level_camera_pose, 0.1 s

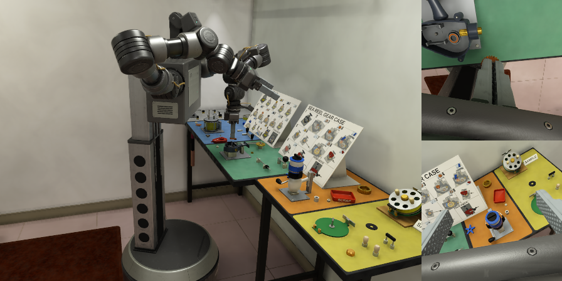R 215 207 1089, 86 50 4, 0 9 -100, 110. L 118 500 1475, 0 100 -1, -3 -1 -100, 3. Base. Camera 642, 1 34 94, 100 -2 0
R554552522586550504500509400110 L529625619500600499497499400003 B500500500

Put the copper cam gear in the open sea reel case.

L529625619500600499497499400000 B500500559
